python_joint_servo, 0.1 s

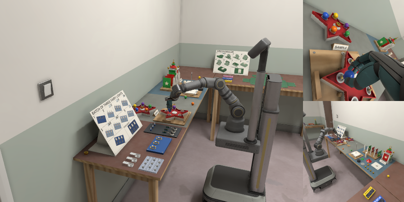R joints -16 31 23 70 -49 83 97, 536 165 874, 0 0 -100, 59 -80 0, 17, tips 13 23 104, 20 53 105, 5 53 105. Torso joints 350. Base. Camera 26 1868 1640, 34 -87 -37, -93 -36 -1
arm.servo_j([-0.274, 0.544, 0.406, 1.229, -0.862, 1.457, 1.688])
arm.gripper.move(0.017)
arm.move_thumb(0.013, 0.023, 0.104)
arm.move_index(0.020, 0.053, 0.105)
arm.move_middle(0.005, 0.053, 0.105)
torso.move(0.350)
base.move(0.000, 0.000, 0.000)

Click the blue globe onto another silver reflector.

arm.servo_j([-0.273, 0.543, 0.406, 1.229, -0.861, 1.456, 1.687])
arm.gripper.move(0.002)
arm.move_thumb(0.014, 0.038, 0.099)
arm.move_index(0.018, 0.044, 0.102)
arm.move_middle(0.005, 0.046, 0.102)
